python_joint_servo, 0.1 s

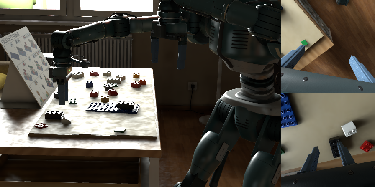R joints 84 34 -89 53 -92 86 -121, 604 -307 77, 0 0 -100, 64 77 0, 45. L joints 101 22 -81 93 -79 103 -107, 444 57 255, 0 0 -100, 0 100 0, 110. Torso joints 379. Base. Camera 1360 1111 520, -59 -77 -25, -79 61 2
right.servo_j([1.473, 0.599, -1.552, 0.933, -1.608, 1.496, -2.110])
right.gripper.move(0.045)
left.servo_j([1.764, 0.392, -1.413, 1.623, -1.378, 1.789, -1.875])
left.gripper.move(0.110)
torso.move(0.379)
base.move(0.000, 0.000, 0.000)

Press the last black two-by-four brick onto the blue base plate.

right.servo_j([1.465, 0.468, -1.551, 0.665, -1.613, 1.477, -2.253])
